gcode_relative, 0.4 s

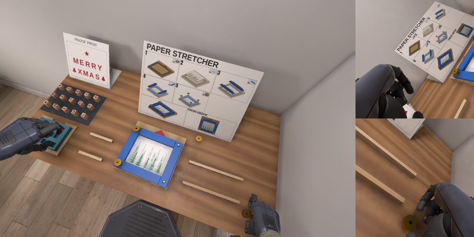R 331 -357 817, 0 0 -100, 100 1 0, 23, tips 16 20 107, 17 73 108, 6 43 74, -10 40 66, -22 39 59. L 328 281 982, 49 -8 -87, -74 48 -46, 19, tips 17 -23 107, 17 -71 108, 7 -43 74, -10 -40 66, -21 -39 59. Base. Camera 261 -104 1470, 45 12 -88, 33 -94 4

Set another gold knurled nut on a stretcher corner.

T1 G91 G1 X-0.3 Y-0.2 Z-16.7 A0.0 B0.0 C0.0 S23.5
